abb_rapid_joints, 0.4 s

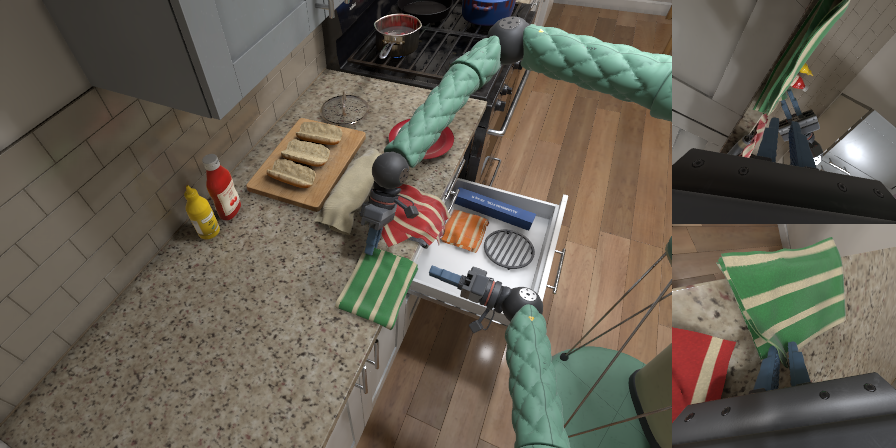R joints 87 48 -101 102 93 -45 -105, 829 -146 469, 23 49 -84, 35 76 54, 14. L joints 66 31 -106 122 -39 -75 -145, 673 -83 460, 91 -41 4, 12 35 93, 16. Torso joints 716. Base. Camera 796 518 1366, 11 -64 -76, -99 -7 -8
T_ROB_R: MoveAbsJ [87.3,48.1,-101.1,101.7,93.4,-45.2,-105.2], vmax, fine, tool0;
T_ROB_R: g_MoveTo 13.7;
T_ROB_L: MoveAbsJ [65.9,30.6,-106.4,121.5,-39.5,-74.5,-145.2], vmax, fine, tool0;
T_ROB_L: g_MoveTo 15.6;
Set_torso [716.0];
Set_base [0.0,0.0,0.0];

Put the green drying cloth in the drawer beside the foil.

T_ROB_R: MoveAbsJ [87.5,49.3,-100.7,102.4,93.9,-45.8,-105.7], vmax, fine, tool0;
